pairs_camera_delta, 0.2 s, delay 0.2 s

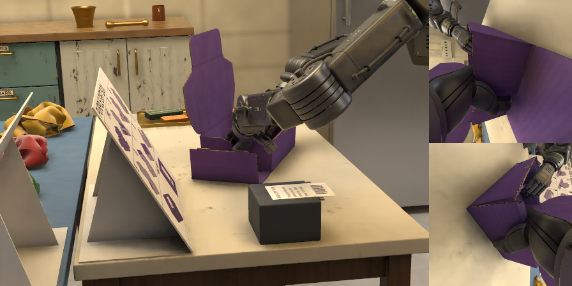R 136 -16 1888, -39 79 47, -37 33 -87, 11, tips 11 32 104, 17 54 104, 3 56 103, -11 59 102, -23 61 92. L 38 40 1676, -54 72 44, -39 25 -89, 22, tips 12 -21 105, 18 -56 105, 4 -55 105, -11 -56 102, -23 -58 92. Base. Camera 497, -3 -97 -26

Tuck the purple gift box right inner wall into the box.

R: position x=+0 y=+14 z=+3 rotation rx=-1.4 ry=-1.9 rz=+1.4 grip=-11 thumb thumb_x=+4 thumb_y=+18 thumb_z=-7 index index_x=+0 index_y=+0 index_z=+0 middle middle_x=+0 middle_y=+1 middle_z=+1 ring ring_x=+0 ring_y=+0 ring_z=+0 little little_x=+0 little_y=+0 little_z=+0 | L: position x=-1 y=+2 z=+1 rotation rx=+0.1 ry=+0.1 rz=+0.0 grip=-1 thumb thumb_x=+0 thumb_y=+0 thumb_z=+0 index index_x=+0 index_y=+0 index_z=+1 middle middle_x=+0 middle_y=+0 middle_z=+0 ring ring_x=+0 ring_y=+0 ring_z=+0 little little_x=+0 little_y=+0 little_z=+0 | base forward=+0 left=+0 turn_left=+0.0
